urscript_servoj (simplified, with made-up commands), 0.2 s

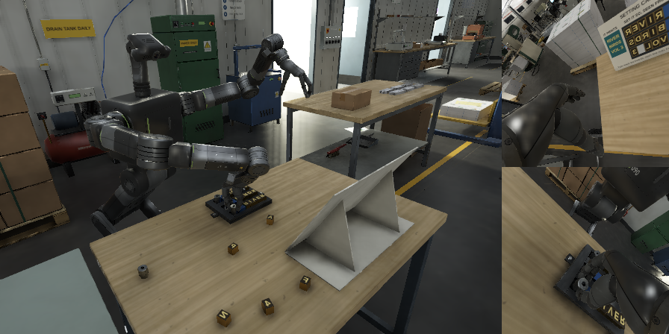R joints 96 16 -106 58 129 -100 -126, 488 -102 44, 0 0 -100, -97 24 0, 17, tips 14 29 124, 24 61 125, 6 60 125, -10 43 56, -22 42 51. L joints 105 52 -56 86 73 -100 27, 540 340 356, 0 0 -100, -100 1 0, 96, tips 15 12 123, 21 -106 124, 4 -106 125, -13 -107 122, -28 -104 102. Torso joints 245. Base. Camera 981 -852 612, -44 79 -42, 88 47 -4
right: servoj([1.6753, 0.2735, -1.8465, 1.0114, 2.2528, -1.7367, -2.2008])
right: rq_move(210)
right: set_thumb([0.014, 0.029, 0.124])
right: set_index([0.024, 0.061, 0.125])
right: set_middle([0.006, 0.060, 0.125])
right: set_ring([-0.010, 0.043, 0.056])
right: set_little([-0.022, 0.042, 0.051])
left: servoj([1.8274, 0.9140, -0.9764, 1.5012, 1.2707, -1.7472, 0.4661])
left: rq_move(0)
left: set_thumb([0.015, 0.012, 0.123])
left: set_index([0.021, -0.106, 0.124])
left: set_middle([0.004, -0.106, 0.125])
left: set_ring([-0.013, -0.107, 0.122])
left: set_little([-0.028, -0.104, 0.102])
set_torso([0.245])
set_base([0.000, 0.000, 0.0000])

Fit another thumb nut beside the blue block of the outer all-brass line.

right: servoj([1.6808, 0.4130, -1.8391, 1.1455, 2.3365, -1.4952, -1.8425])
right: rq_move(250)
right: set_thumb([0.018, 0.051, 0.116])
right: set_index([0.021, 0.047, 0.120])
right: set_middle([0.006, 0.052, 0.121])
right: set_ring([-0.010, 0.044, 0.056])
right: set_little([-0.021, 0.042, 0.051])
left: servoj([1.8260, 0.9131, -0.9772, 1.5009, 1.2700, -1.7460, 0.4664])
set_base([0.000, 0.000, 0.0002])
